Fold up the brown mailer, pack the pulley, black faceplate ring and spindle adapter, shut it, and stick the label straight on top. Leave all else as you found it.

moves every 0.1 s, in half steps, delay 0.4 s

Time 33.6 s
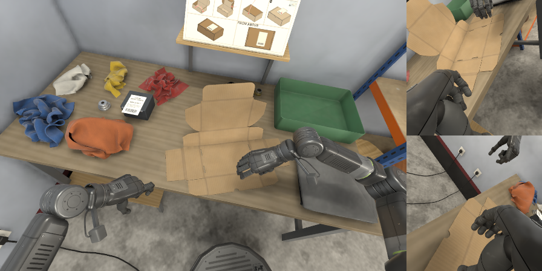C557 R554659316492600505402494479062t515508624i521585625m504585625r488586622l473586609e653632297 L462655288512599495427505431042t515496624i516422608m506457575r491460566l479460560e423610200

R498524567505502493500 L607516528509474503500t500501500i500500501m500500499r499500500l500501500
R498528557505502495500 L607520528507468503500t499497497i500503499r500500499
R496536545 L604522526505464503500t500491493i501506498m500500497r500500498l500500498
R497544537 L600524525503462504500t500500497i500498500m500500501r500500501l501500500
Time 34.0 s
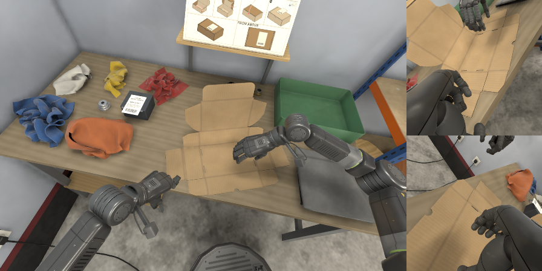C557 R553661332498599510402500482062t515508624i521585625m504585625r488586622l472588609e646630301 L483658295510599504437509423029t516484609i516423607m506457575r491460566l479460560e423619207

R497548531 L594526524500460502500r500500501l500500501e571578615
R498544523 L587526523498460502500t500505500
R499536514 L585528521496460503500
R499530508 L587532521496462503500
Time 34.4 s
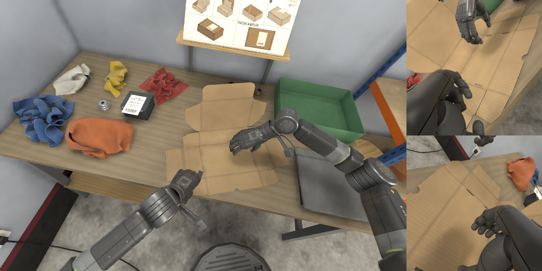C557 R552668343501599512401503483062t515508624i521585625m504585625r488586622l472588609e639631303 L504662300506599509455511412020t516478607i517429606m506457572r490460565l478461558e428637226

R499526504 L587544519496466501500
R501524504 L582558516498474500500
R500520502 L563556511498484502500
Ri500501500 L534532506
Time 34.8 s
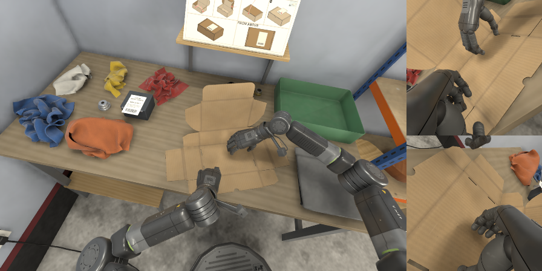C557 R552677348501599512401503483062t515508624i521585625m504585625r488586622l472588609e636635303 L521668305502600508480508402028t516483607i516424607m506457574r490460566l478461560e444652248

R502518500i500502501 L509510503500498500500
hold
hold
Ri500504501
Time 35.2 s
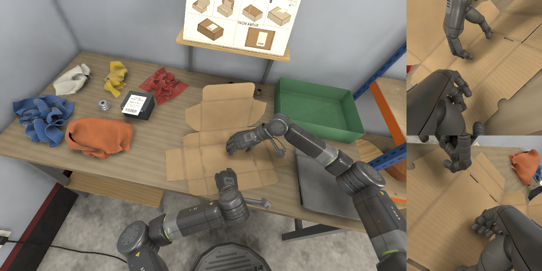C557 R551679349499599512401501483062t515508624i521584625m504585625r488586622l472588609e635637303 L535678308500600507496507400028t516483607i516424607m506457574r490460566l478461560e463662259

hold
R504518499i500505500 L498498502
L496500503
hold
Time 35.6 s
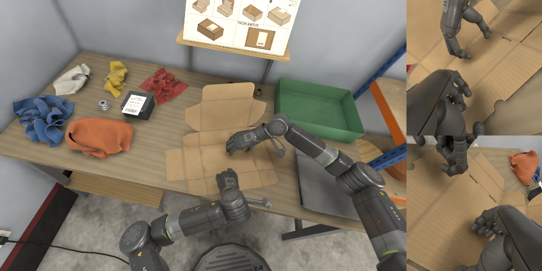C557 R551679349498599512401500483062t515508624i521583625m504585625r488586622l472588609e635637302 L536679308500600507496507400028t516483607i516424607m506457574r490460566l478461560e464663259

Ri500504500 L496498501
L498498500
Ri500504500
Ri500504501
Li503505503
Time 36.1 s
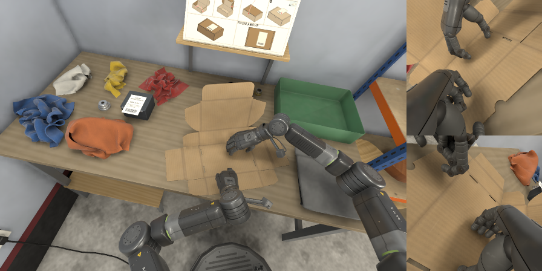C557 R551679349498599512401500483062t515508624i521585625m504585625r488586622l472588609e635637302 L535679309500600507496507400028t516483607i516424607m506457574r490460566l478461560e464663259

Ri500504501
Li504509497
Ri500505500 Li503510496
Li502509496
Li502509495
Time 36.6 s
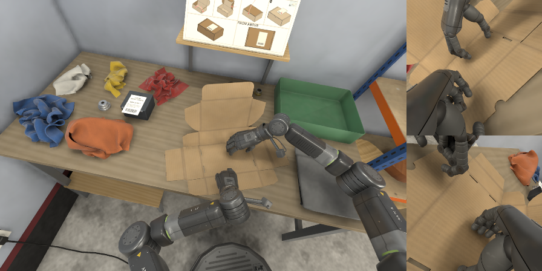C557 R551679349498599512401500483063t515508624i521585625m504585625r488586622l472588609e635637302 L535679309500600507496507400027t516483607i518426609m506457574r490460566l478461560e464663259

Li501508495
Li500508495
Li499507494
Ri501503500 Li499507494
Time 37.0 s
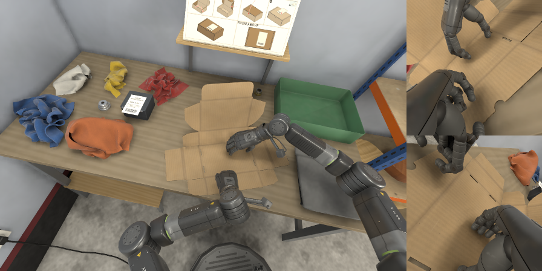C557 R551679349498599512401500483063t515508624i521586625m504585625r488586622l472588609e635637302 L535679309500600507496507400021t516483607i521437606m506457574r490460566l478461560e464663259

Li499507494
Li500506493
Li499506493
Li499505493
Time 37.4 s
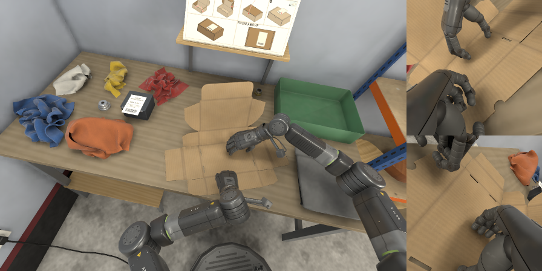C557 R551679349498599512401500483063t515508624i521586625m504585625r488586622l472588609e635637302 L535679309500600507496507400016t516483607i522447598m506457574r490460566l478461560e464663259

Ri501502501 L498506500i499505493
L498520500i500504493
L498530500i500504493
L496532501i500503493
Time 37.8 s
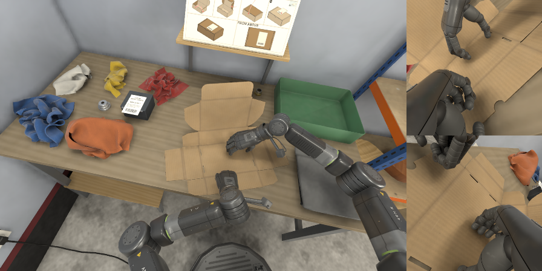C557 R551679349498599512401500483063t515508624i521586625m504585625r488586622l472588609e635637302 L535679309500600507496507400013t516483607i521453591m506457574r490460566l478461560e464663259

L497522505i500503493
Ri501501500 L496510511i500502493
L495508517i500502493
L495508519i500501493e494494503
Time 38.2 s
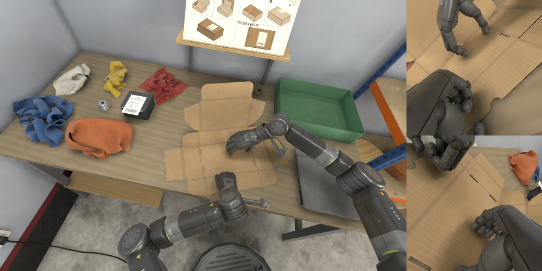C557 R551679349498599512401500483063t515508624i521586626m504585625r488586622l472588609e635637302 L535683309500600507496507400010t516483607i520459582m506457574r490460566l478461560e463664257

L496502513512500500500i500500494
L497494505528500499500i500499496
L498486500540500499500i500498497
Ri502500501 L498482498544500498500i500498497
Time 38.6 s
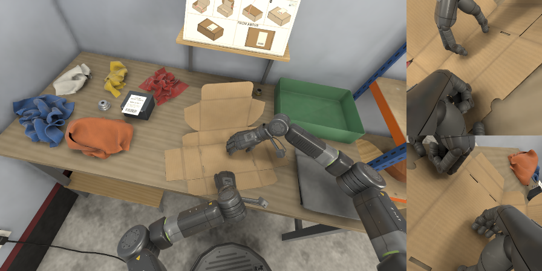C557 R551679349498599512401500483063t515508624i521586625m504585625r488586622l472588609e635637302 L535684311500600506496506400009t516483606i520462572m506457574r490460566l478461560e463664257

L498480498544500496500i500498497
L498476498542500497500i500498497
L498472500534500498500e488504480
L499468506524500500500i500499499e493496495
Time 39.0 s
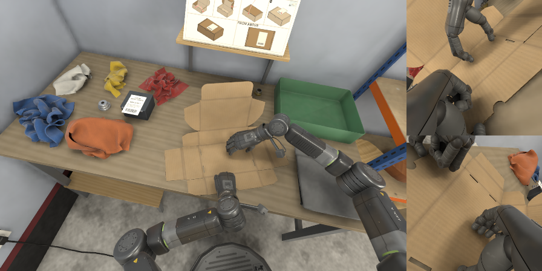C557 R551679349498599512401500483063t515508624i521586625m504585625r488586622l472588609e635637302 L534682311501597525496525403011t517485607i520461567m506457574r490460566l478461560e461665254

L499462516514500499500i500499500e498490511
L496456525506500499500e500484522
L495454531508500499500e500484524
Ri503500500 L494454536514498498500e497486517
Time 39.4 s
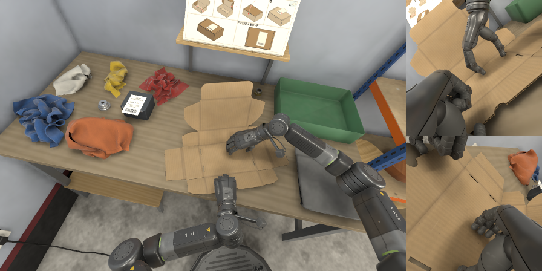C557 R551679349498599512401500483063t515508624i521586626m504585625r488586622l472588609e635637302 L534678312502588548496548412012t517485607i520459563m506457574r490460566l478461560e458667247

L494460544520498498500
L491468552520500498500
Ri504499500 L487484563504500501500
L480496571484500501500
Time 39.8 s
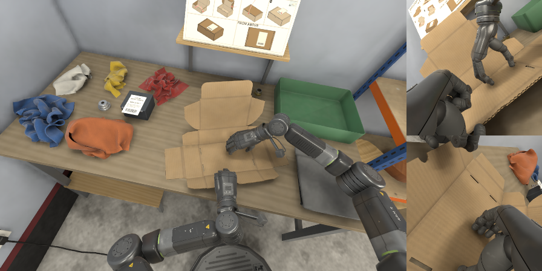C557 R551679349498599513401500484063t515508624i520586626m504585625r488586622l472588609e635637302 L534671315502585553496553415013t516486607i520458563m506457574r490460566l478461560e457665250

L476506571470498501500e499460541
L471516566466498502500e497458537
L471516556472500501500
L475516543478500500500
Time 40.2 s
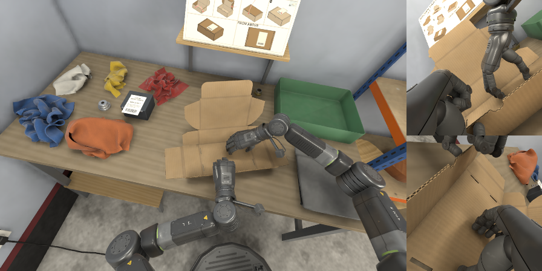C557 R551679349498599513401500484063t515508624i520586625m504585625r488586622l472588609e635637302 L532666324502581559496559420012t517484607i520458563m506457574r490460566l478461560e457662252

Ri503498501 L481514530484500501500
L489508518
L492506512496500501500
Ri503498501 L494504509
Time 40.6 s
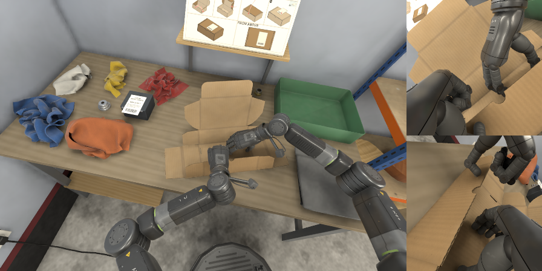C557 R551679350498599513401500484063t515508624i521587625m504585625r488586622l472588609e635637302 L527669337502592540496540408011t517484607i520458563m506457574r490460566l478461560e457655260

L494506509
Ri504497501 L495506507
L507492481506500499500
L525474445514500499500
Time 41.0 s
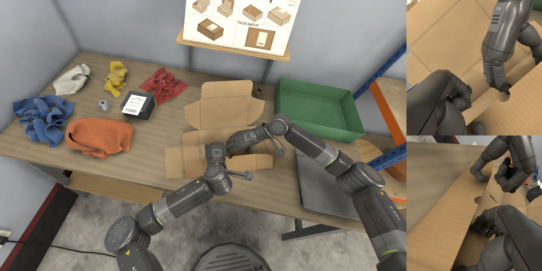C557 R551679349498599513401500484063t515508624i521586625m504585625r488586622l472588609e635637302 L525671340501594534496534406011t517484607i520458563m506457574r490460566l478461560e457653261

Ri503497501 L539474412506500499500e506514497
L541484399488500500500e516508509
L513476412475502498500
L475450431475506494500
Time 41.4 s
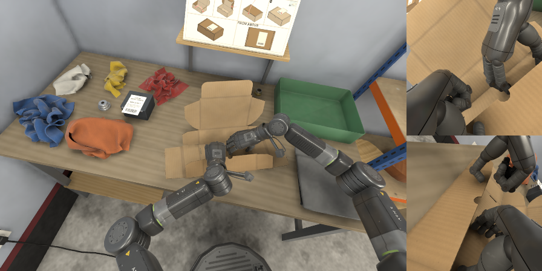C557 R551679350498599513401500484063t515508624i521586626m504585625r488586622l472588609e635637302 L525671339501594535496535406011t517483607i520458563m506457574r490460566l478461560e457654261

L443426453480508491500
L429416468486508488500
Ri502497500 L446434481490506492500
Ri502498500 L476468490
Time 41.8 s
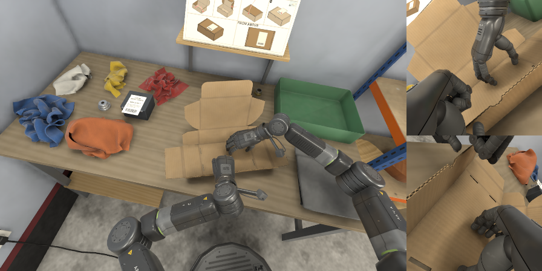C557 R551679350498599513401500484063t515508624i522586626m504585625r488586622l472588609e635637302 L531666321503596529496529404011t516483607i520458563m506457574r490460566l478461560e458656261

hold
L502498500
hold
hold
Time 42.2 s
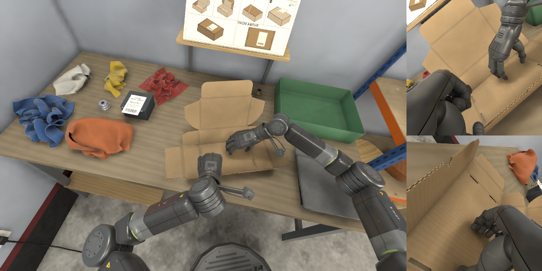C557 R551679350498599513401500484062t515508624i521585626m504585625r488586622l472588609e635637302 L520652314510597520493521402011t516483607i520458563m506457574r490460566l478461560e447647256

hold
hold
Ri503498500
L502500500
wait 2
Ri502498500
Li500501501
Lt501503505i500506517m500500506r500500502
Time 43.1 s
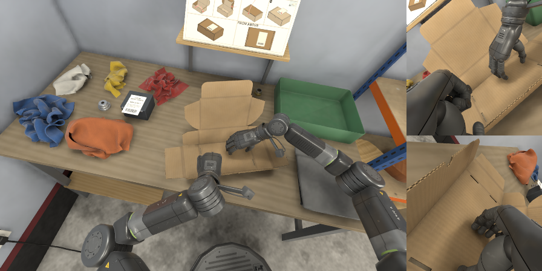C557 R551679350498599513401500484063t515508624i521586625m504585625r488586622l472588609e635637302 L520652315510598520493521402011t516483607i520458563m506457574r490460566l478461560e447646256

Ri502497501 Lt502510514i500496546m499492527r500502516l502503507
Lt499521516i501462560m498467545r498483545l500497530
Lt498525511i501436544m498444543r496448553l496469547
Ri503497501 Lt500518504i500447518m499450524r496433537l492435535
Lt500509500i500465498m500470507r499448512l495442515
Lt500504500i500486497m500485500r501480499
